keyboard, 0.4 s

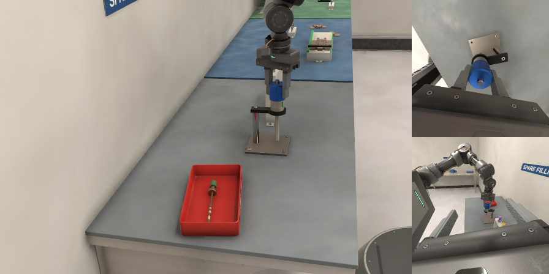R 390 218 1562, -41 15 -90, -90 -24 37, 110. L 169 490 1235, 0 100 0, -75 0 66, 43. Camera 662, -3 45 89, 100 6 0

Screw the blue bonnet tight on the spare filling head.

L> e46 x10
